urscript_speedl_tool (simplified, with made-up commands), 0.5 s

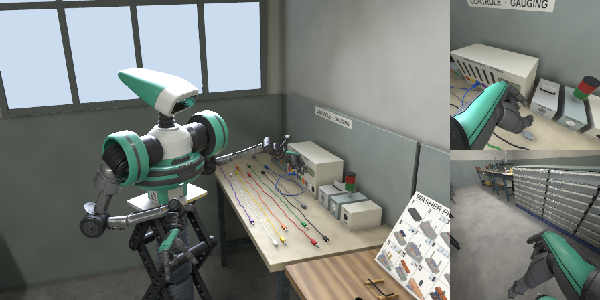R -185 759 1096, 43 80 -41, -70 1 -72, 72, tips 15 -12 123, 15 106 124, 6 43 74, -10 40 66, -22 39 60. L 350 667 1715, 50 78 -38, -59 -2 -81, 10, tips 15 -29 124, 15 -65 125, 7 -43 74, -10 -40 66, -22 -39 60. Base. Camera 850, -1 30 95, 100 5 0

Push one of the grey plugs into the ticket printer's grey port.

right: speedl(in_tool([0.000, 0.000, 0.000, 0.00, 0.00, 0.00]), a=5)
right: rq_move(65)
right: set_thumb([0.000, 0.000, 0.000])
right: set_index([0.000, 0.000, 0.000])
right: set_middle([0.000, 0.000, 0.000])
right: set_ring([0.000, 0.000, 0.000])
right: set_little([0.000, 0.000, 0.000])
left: speedl(in_tool([0.065, 0.092, 0.019, -0.21, 0.01, 0.30]), a=5)
left: rq_move(228)
left: set_thumb([0.000, 0.000, 0.000])
left: set_index([0.000, 0.000, 0.000])
left: set_middle([0.000, 0.000, 0.000])
left: set_ring([0.000, 0.000, 0.000])
left: set_little([0.000, 0.000, 0.000])
set_base([0.000, 0.000, 0.000])
